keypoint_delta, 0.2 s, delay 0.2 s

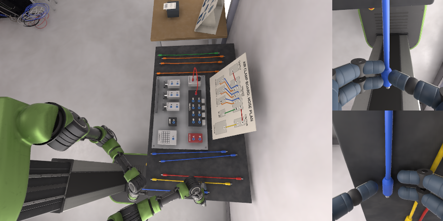R 110 1189 -134, 34 94 7, -8 -5 100, 24, tips 0 -21 130, 12 20 131, -12 20 131. L -349 1170 -114, -33 94 11, -20 5 -98, 4, tips 0 9 128, 12 -12 131, -12 -12 132. Base. Camera 2014, -11 94 33, 99 11 0

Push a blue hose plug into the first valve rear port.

R500502500500499509501500491t500505500i500495500m500495500 L500500500501500505499500496t500492496i500507496m500509495
